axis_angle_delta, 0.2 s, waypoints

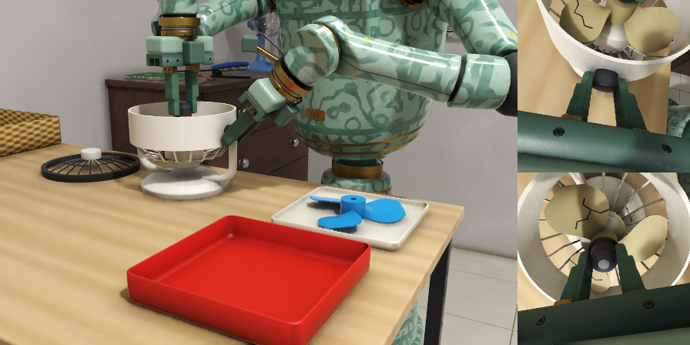R 501 29 897, 0 0 -100, -99 -13 0, 28. L 461 130 859, 29 -66 -70, -92 -40 -1, 25. Base. Camera 969 819 1031, -61 -75 -27, -78 63 0

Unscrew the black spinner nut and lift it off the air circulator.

right position: 0.1 -0.1 0.0; rotation: 0.16 0.36 0.92 1.3; gripper: 2.0
left position: 0.1 0.1 0.0; rotation: 0.29 0.17 0.94 0.9; gripper: 1.5
base: 0.0 0.0 0.0
